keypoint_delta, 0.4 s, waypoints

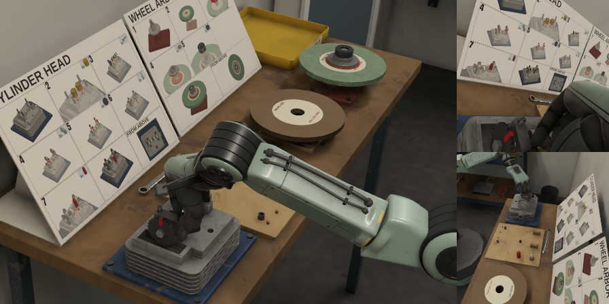R -35 807 1020, -2 100 6, -36 -7 93, 4, tips 22 39 129, 24 72 130, 8 52 89, -13 48 79. Camera 918, 3 55 84, 100 -5 0

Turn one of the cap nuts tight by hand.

R501500500498499504502499496t500500500i500501500m500500500r500500500
